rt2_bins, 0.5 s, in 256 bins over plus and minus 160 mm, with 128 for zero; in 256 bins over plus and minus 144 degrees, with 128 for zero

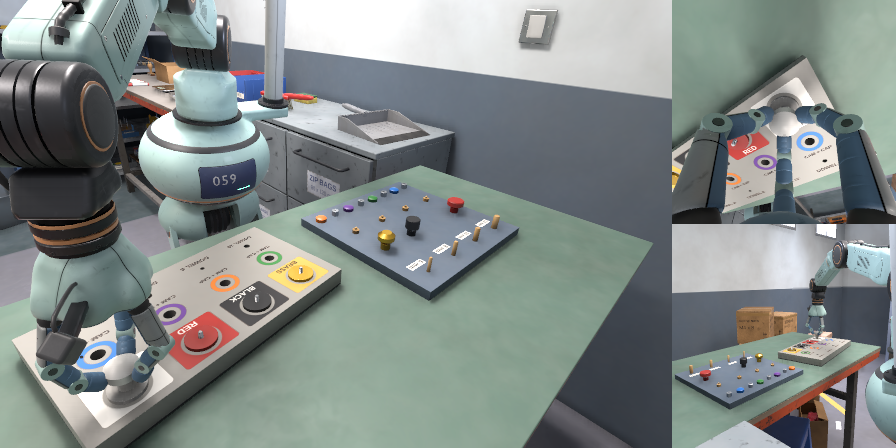R 584 -323 64, 0 0 -100, -75 -66 0, 26, tips 0 -20 145, 18 12 145, -18 11 145. Base. Camera 922 -316 383, -70 53 -47, 59 81 4

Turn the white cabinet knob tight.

0 127 128 128 128 128 111 225 128 122 135 134 131 137 122 132 138 128 128 128
